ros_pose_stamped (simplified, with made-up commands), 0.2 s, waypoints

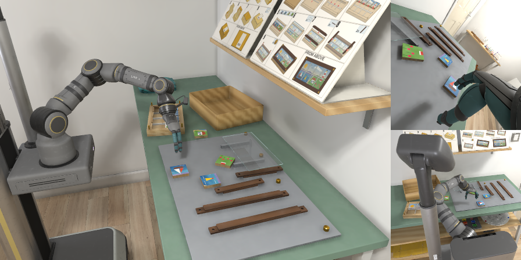R 511 -165 79, 5 0 -100, -3 -100 0, 68, tips 13 -1 104, 18 79 106, 3 80 105. Base. Camera 363 -1131 631, 20 87 -45, 97 -24 -3
pose: {position: {x: 0.5105, y: -0.1647, z: 0.0794}, orientation: {x: -1.000, y: 0.013, z: -0.024, w: 0.001}}
gripper: {position: 0.0679}
thumb: {thumb_x: 0.0131, thumb_y: -0.0011, thumb_z: 0.1043}
index: {index_x: 0.0178, index_y: 0.0794, index_z: 0.1057}
middle: {middle_x: 0.0032, middle_y: 0.0795, middle_z: 0.1055}
base: {forward: 0.0000, left: 0.0000, turn_left: 0.000}

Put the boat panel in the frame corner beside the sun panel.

pose: {position: {x: 0.5019, y: -0.2357, z: 0.0717}, orientation: {x: -1.000, y: -0.001, z: -0.004, w: 0.001}}
gripper: {position: 0.0676}
thumb: {thumb_x: 0.0133, thumb_y: -0.0004, thumb_z: 0.1043}
index: {index_x: 0.0178, index_y: 0.0791, index_z: 0.1057}
base: {forward: 0.0000, left: 0.0001, turn_left: 0.000}
